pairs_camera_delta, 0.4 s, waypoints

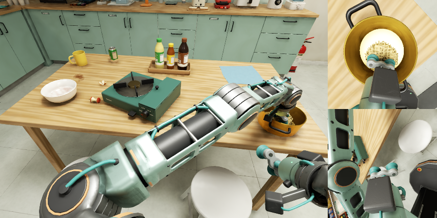R 244 120 402, -9 -1 100, 56 82 5, 40. L 506 38 753, 39 50 77, 35 70 -63, 0. Camera 566, 0 -76 -65

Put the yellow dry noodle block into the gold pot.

R: position x=+0 y=+0 z=+0 rotation rx=+0.5 ry=-0.8 rz=+0.0 | L: position x=+0 y=+5 z=+4 rotation rx=+0.2 ry=-0.2 rz=-0.4
